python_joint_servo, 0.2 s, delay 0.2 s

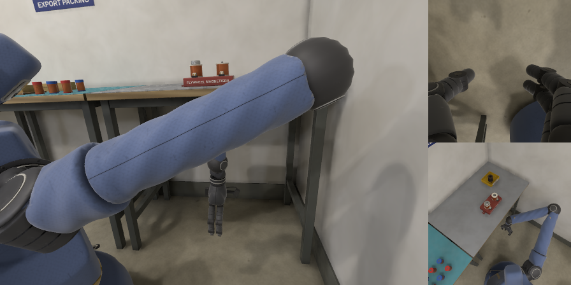R joints 127 46 -138 131 -58 8 -42, 570 -270 269, -2 4 -100, -88 -47 0, 88, tips 0 -55 177, 15 55 178, -15 55 178. Torso joints 10. Base. Camera 11 -720 845, 74 59 -31, 61 -79 -5
arm.servo_j([2.213, 0.801, -2.403, 2.286, -1.012, 0.138, -0.724])
arm.gripper.move(0.088)
arm.move_thumb(0.000, -0.055, 0.177)
arm.move_index(0.015, 0.055, 0.178)
arm.move_middle(-0.015, 0.055, 0.178)
torso.move(0.010)
base.move(0.000, 0.000, 0.000)

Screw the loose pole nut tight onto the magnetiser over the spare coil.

arm.servo_j([2.027, 0.875, -2.294, 2.169, -0.891, 0.130, -0.405])
arm.gripper.move(0.064)
arm.move_thumb(0.000, -0.044, 0.177)
arm.move_index(0.015, 0.044, 0.178)
arm.move_middle(-0.015, 0.044, 0.178)
